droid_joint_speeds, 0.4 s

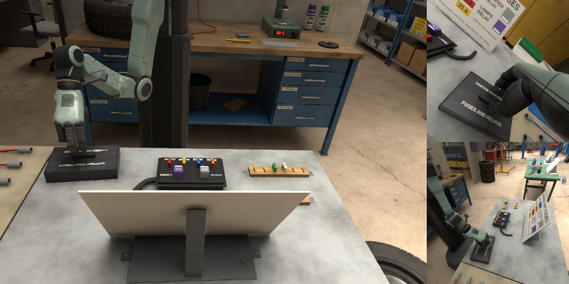R joints 27 10 121 23 -100 -30, 546 -131 97, 0 0 -100, 97 23 0, 28, tips 19 33 149, 31 79 150, 8 80 150, -13 48 79. Torso joints 662. Camera 1318 279 665, -83 0 -56, -5 100 7

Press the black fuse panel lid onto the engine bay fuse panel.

[0.00, -0.10, -0.11, -0.01, 0.20, -0.08, 0.76, 0.000, 0.000, 0.000, 0.000, 0.000, 0.000, 0.000, 0.000, 0.000, 0.000, 0.000, 0.000, 0.000]
